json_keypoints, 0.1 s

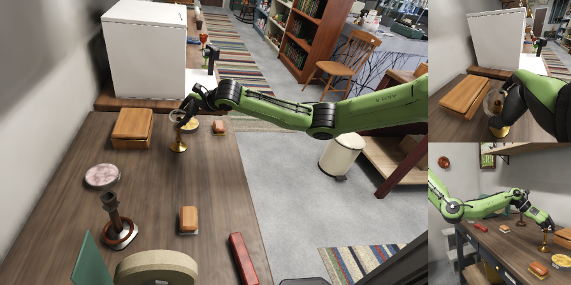R 609 -524 994, 58 2 -81, 4 -100 1, 41, tips 15 9 125, 15 85 126, 6 45 63, -10 43 56. Camera 603 131 1442, -14 -75 -64, -99 10 10
{"arm": {"points": [539.0, -526.3, 1091.0, 607.6, -493.5, 993.2, 610.2, -554.8, 993.8], "thumb": [15.0, 8.5, 124.7], "index": [15.0, 84.6, 125.7], "middle": [6.2, 45.0, 62.8], "ring": [-9.9, 43.0, 56.0]}}

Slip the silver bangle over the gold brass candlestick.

{"arm": {"points": [539.6, -525.5, 1063.1, 608.6, -500.5, 965.4, 610.6, -546.6, 965.9], "thumb": [15.4, 17.0, 124.6], "index": [15.4, 77.9, 125.8], "ring": [-9.9, 42.2, 55.8]}}
